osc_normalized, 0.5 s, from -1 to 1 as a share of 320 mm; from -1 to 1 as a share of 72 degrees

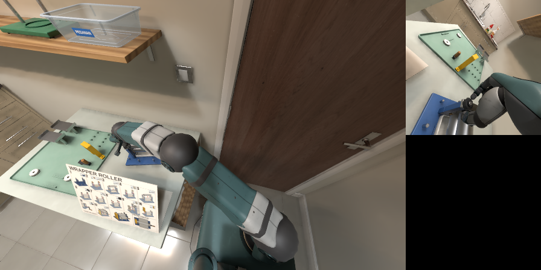R 320 702 158, 16 -2 -99, 15 99 1, 20, tips 15 23 124, 15 72 125, 6 43 74. Base. Camera 13 190 803, 59 13 -80, 21 -98 0

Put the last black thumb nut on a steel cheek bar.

[-0.009, -0.003, -0.003, 0.021, -0.287, 0.296, 0.61, 0.000, 0.000, 0.000, 0.000, 0.000, 0.000, 0.000, 0.000, 0.000, 0.000, 0.000, 0.000]
